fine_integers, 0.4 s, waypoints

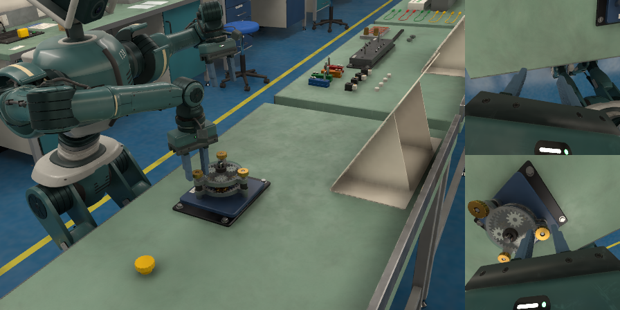R 429 -60 95, 1 0 -100, -41 -91 -1, 35. L 272 327 186, 19 -8 -98, -36 -93 0, 61. Base. Camera 1059 -863 669, -48 74 -46, 85 52 -6
42914,-6014,9496,-30662,6580,-172,3472,27182,32658,18643,30317,-5591,3156,6131,0,0,0

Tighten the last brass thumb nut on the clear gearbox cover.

42947,-6033,9443,-30599,-7351,-210,3472,27189,32646,18623,30319,-5596,3149,6131,13,-1,3
